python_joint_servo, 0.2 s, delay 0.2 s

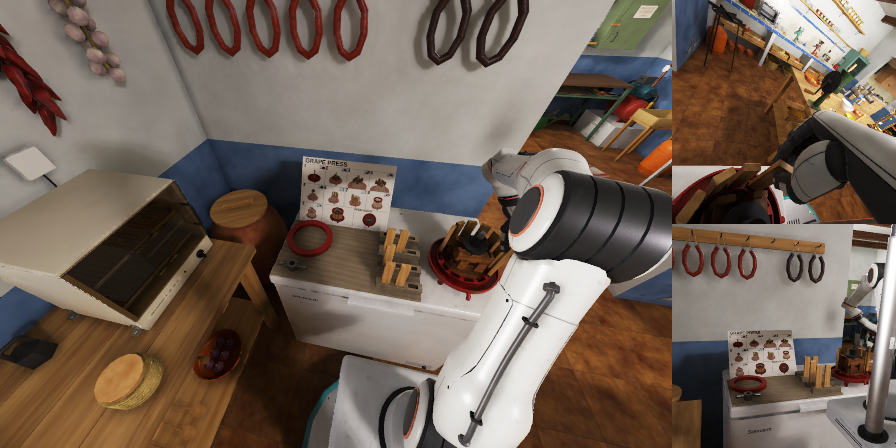R joints 16 24 92 -66 92 90, 560 -288 1061, 0 -3 -100, -50 -87 2, 8, tips 21 52 176, 33 82 178, 9 82 177, -14 61 80, -31 59 72. Torso joints 569. Base. Head 12 46. Camera 20 172 1637, 68 14 -72, 20 -98 0
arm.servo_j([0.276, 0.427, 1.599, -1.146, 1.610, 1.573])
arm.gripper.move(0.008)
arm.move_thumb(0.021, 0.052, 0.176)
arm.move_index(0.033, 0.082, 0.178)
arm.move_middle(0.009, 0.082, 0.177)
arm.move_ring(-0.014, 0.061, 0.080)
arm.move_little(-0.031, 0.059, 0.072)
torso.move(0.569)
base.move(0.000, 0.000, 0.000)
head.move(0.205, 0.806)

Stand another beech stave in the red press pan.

arm.servo_j([0.271, 0.438, 1.594, -1.144, 1.610, 1.581])
arm.gripper.move(0.000)
arm.move_thumb(0.023, 0.072, 0.169)
arm.move_index(0.031, 0.070, 0.173)
arm.move_middle(0.008, 0.072, 0.173)
arm.move_little(-0.030, 0.059, 0.073)
head.move(0.204, 0.806)
